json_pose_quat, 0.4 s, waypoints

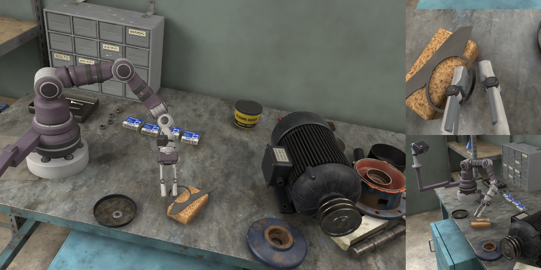R 353 -72 43, 28 -72 -64, -93 -36 0, 15. Camera 483 -769 711, -7 83 -56, 98 17 12
{"arm": {"position": [0.353, -0.072, 0.043], "rotation": [0.240, 0.745, -0.513, 0.352], "gripper": 0.015}}

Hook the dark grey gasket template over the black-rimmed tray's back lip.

{"arm": {"position": [0.353, -0.072, 0.044], "rotation": [0.240, 0.744, -0.515, 0.352], "gripper": 0.000}}
